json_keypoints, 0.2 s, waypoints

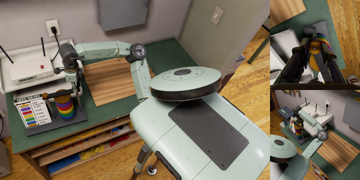R 598 220 1085, 0 0 -100, -79 62 0, 27. Base. Camera -50 462 1975, 40 -44 -80, -64 -76 11
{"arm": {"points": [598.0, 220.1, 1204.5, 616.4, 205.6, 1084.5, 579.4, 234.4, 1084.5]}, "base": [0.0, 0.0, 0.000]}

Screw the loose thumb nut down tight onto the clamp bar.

{"arm": {"points": [597.9, 219.9, 1204.5, 605.6, 202.5, 1084.5, 590.1, 237.3, 1084.6]}, "base": [-0.2, 0.1, 0.000]}
